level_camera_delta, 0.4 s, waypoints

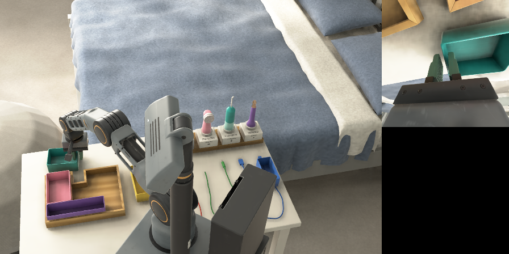R -418 1487 1348, 0 100 0, -99 0 -11, 16. Base. Camera 2334, 2 70 72, 100 -3 0

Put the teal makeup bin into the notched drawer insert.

R500500500500500500485
